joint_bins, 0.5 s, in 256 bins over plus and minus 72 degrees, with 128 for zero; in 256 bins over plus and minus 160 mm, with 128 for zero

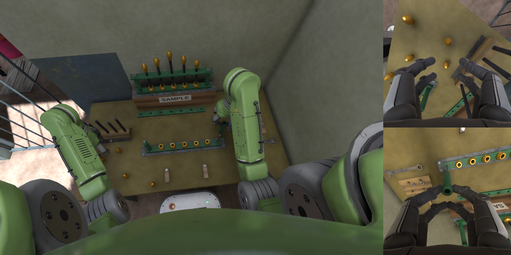R joints -5 -30 57 97 107 161 32, 411 -175 220, 12 -1 -99, 16 99 1, 14, tips 19 -14 146, 18 16 146, -18 5 143, -18 -6 143. L joints 27 -28 59 75 130 134 -49, 386 353 128, 0 0 -100, 88 47 0, 46, tips 18 31 147, 18 -31 147, -18 -30 147, -18 30 147. Torso joints 799. Base. Camera 94 -7 844, 43 -5 -90, -11 -99 0

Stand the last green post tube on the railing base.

128 127 127 126 136 119 136 0 128 128 128 128 128 128 128 128 128 128 128 128 128 128 128 128 128 128 128 92 128 128 128 128 128 128 128 128 128 128 128 128 128 128 128 128
